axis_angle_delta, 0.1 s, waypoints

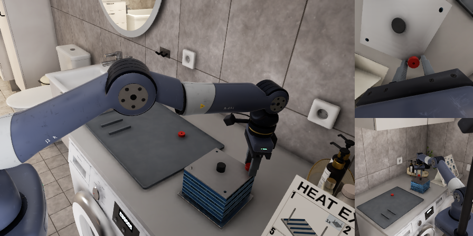R 717 -152 126, 0 0 -100, 50 87 0, 39. Base. Camera 239 -547 618, 42 75 -51, 88 -47 5

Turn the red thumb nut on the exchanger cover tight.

position: 0.0 -0.1 0.0; rotation: 0.03 0.00 1.00 15.7
base: 0.0 0.0 0.0
